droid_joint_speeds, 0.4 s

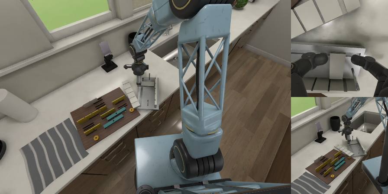R joints -5 29 15 114 -13 37 36, 632 172 980, 3 0 -100, 99 -14 3, 48, tips 0 -37 158, 30 125 157, 0 35 161, -30 125 157. Torso joints 538. Camera 11 196 1677, 55 -6 -83, -11 -99 0

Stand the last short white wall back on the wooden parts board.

[0.02, -0.01, 0.00, 0.02, 0.00, -0.01, -0.01, 0.68, 0.000, 0.000, 0.000, 0.000, 0.000, 0.000, 0.000, 0.000, 0.000, 0.000, 0.000, 0.000, 0.000]
